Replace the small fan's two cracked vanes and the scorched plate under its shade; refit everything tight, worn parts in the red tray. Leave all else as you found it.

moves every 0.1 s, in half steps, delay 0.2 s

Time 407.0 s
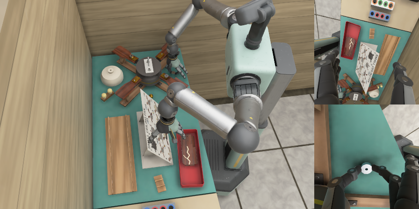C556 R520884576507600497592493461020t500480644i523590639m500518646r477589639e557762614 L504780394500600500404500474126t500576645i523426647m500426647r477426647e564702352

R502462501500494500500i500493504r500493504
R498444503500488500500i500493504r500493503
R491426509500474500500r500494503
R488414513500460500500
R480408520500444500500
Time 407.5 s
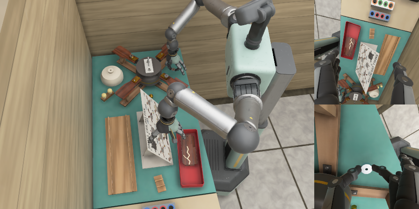C556 R519872577507600498595493471020t500480644i523580644m500518646r477579644e561756617 L504780394500600500404500474126t500576645i523426647m500426647r477426647e564702352

R476412522501432498500
R474418526501424498500e494458501
R474430526501422498500e492460497
R473444527501422498500
R474462526501422498500
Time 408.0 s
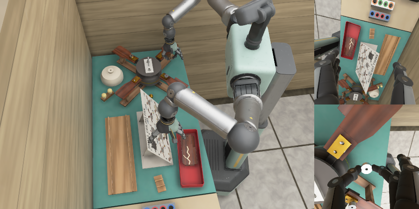C556 R512850584506600502594493533020t500480644i523579645m500518646r477577645e562745619 L504780394500600500404500474126t500576645i523426647m500426647r477426647e564702352

R474482526498420499500
R474494526498422499500
R473498527500422500500
R476498527500424500500e487490491
R479498522500434500500
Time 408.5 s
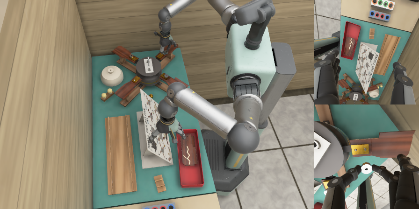C556 R504845591504600506548493588020t500480644i523579645m500518646r477577645e561742618 L504780394500600500404500474126t500576645i523426647m500426647r477426647e564702352

R483496517502446501500
R489496512502462501500
R494498508500476500500
R499498504500488500500
hold
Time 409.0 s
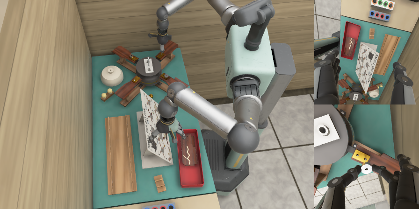C556 R500845595500600507505493600020t500480644i523579645m500518646r477577645e560741617 L504780394500600500404500474126t500576645i523426647m500426647r477426647e565703352

hold
hold
R498512499500486500500
R497524498500470500500
R498524499500470500500
R501518498500478500500
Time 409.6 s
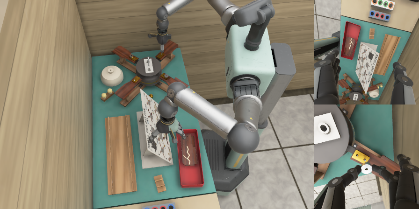C556 R499846596500600507496493600020t500480644i523579645m500518646r477577645e559742617 L504780394500600500404500474126t500576645i523426647m500426647r477426647e565703352

hold
R503502500
R503498500500500500500
hold
hold
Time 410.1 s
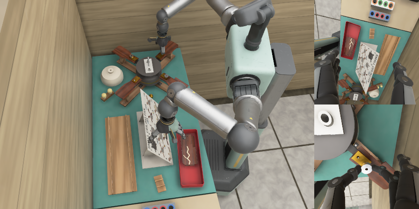C556 R499850596499600507483493598020t500480644i523579645m500518646r477577645e559742617 L504780394500600500404500474126t500576645i523426647m500426647r477426647e565703352

R501502498
R501504498
R503504500
R503504500
R503504500
R503504500
